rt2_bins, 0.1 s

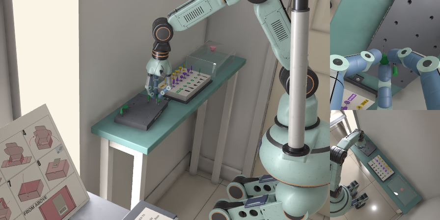R 419 228 89, 1 0 -100, 99 15 1, 10, tips 0 -14 146, 11 6 147, -11 6 146. Base. Camera -288 1576 872, 39 -78 -49, -87 -48 9

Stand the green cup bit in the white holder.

0 128 114 136 128 128 126 255 128 128 128 128 128 128 128 128 128 128 128 128
